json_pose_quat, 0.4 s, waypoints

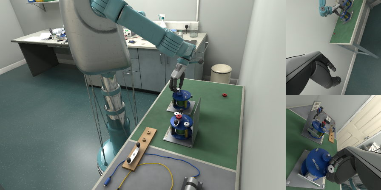R 339 -275 101, -1 0 -100, -93 -37 1, 25, tips 15 27 124, 24 67 125, 6 67 125. L 459 298 210, 31 14 -94, -42 91 0, 11, tips 16 -28 124, 16 -65 125, 6 -43 74. Base. Camera -105 -1093 656, 24 81 -53, 94 -33 -9
{"right": {"position": [0.339, -0.275, 0.101], "rotation": [0.003, 0.827, -0.563, -0.001], "gripper": 0.025, "thumb": [0.015, 0.027, 0.124], "index": [0.024, 0.067, 0.125], "middle": [0.006, 0.067, 0.125]}, "left": {"position": [0.459, 0.298, 0.210], "rotation": [0.169, -0.212, 0.962, 0.038], "gripper": 0.011, "thumb": [0.016, -0.028, 0.124], "index": [0.016, -0.065, 0.125], "middle": [0.006, -0.043, 0.074]}, "base": [0.000, 0.000, 0.000]}

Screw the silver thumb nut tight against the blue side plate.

{"right": {"rotation": [0.003, 0.825, -0.566, 0.000], "gripper": 0.020, "thumb": [0.015, 0.030, 0.124], "index": [0.024, 0.064, 0.125], "middle": [0.006, 0.064, 0.125]}, "left": {"position": [0.459, 0.298, 0.211], "index": [0.015, -0.065, 0.125]}}
